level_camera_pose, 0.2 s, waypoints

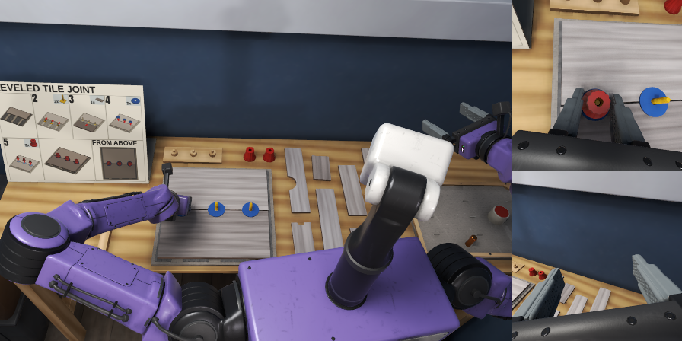R 487 655 702, -33 29 90, 89 -21 40, 94. L -155 984 662, 11 81 57, 98 -1 -18, 37. Base. Camera 1048, 5 78 62, 100 -6 0
R622664426467529590589479540094 L461746416511581557598499482037 B500500500

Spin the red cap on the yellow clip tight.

L461746416507591540599498488037
